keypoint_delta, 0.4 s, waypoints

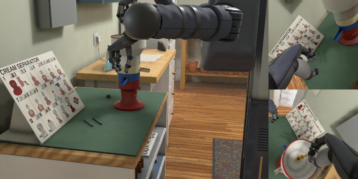R -27 116 1515, 0 100 0, -95 0 -30, 14, tips 14 33 124, 24 63 125, 6 62 125, -10 43 56, -22 42 51. L -46 269 1241, 0 100 0, 79 0 -61, 23, tips 15 -28 124, 24 -66 125, 7 -66 125, -10 -40 66, -21 -38 59. Base. Camera 517, 0 27 96, 100 0 0

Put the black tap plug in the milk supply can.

R500503499486499497512499505t501511497i499494498m501494498r500500500l500500500 L502500499502500500494499504t500500500m500500500r500500500l501500500 B500500500
